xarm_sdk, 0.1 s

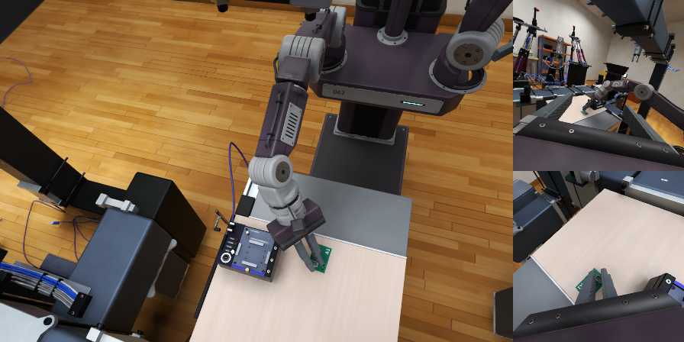R 664 -72 29, 36 44 -83, 77 -63 0, 14. L 301 222 315, 69 -72 -7, -73 -69 -1, 110. Camera 861 -52 798, -44 -25 -86, -30 95 -12
right.set_servo_cartesian([663.7, -72.2, 28.7, -179.9, -34.2, 50.6])
right.set_gripper_position(108)
left.set_servo_cartesian([300.8, 222.3, 314.6, -170.8, -86.0, -55.6])
left.set_gripper_position(850)

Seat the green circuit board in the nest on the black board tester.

right.set_servo_cartesian([663.5, -71.9, 28.8, -179.9, -34.2, 50.5])
right.set_gripper_position(301)
left.set_servo_cartesian([300.8, 222.3, 314.6, -170.1, -86.0, -56.4])
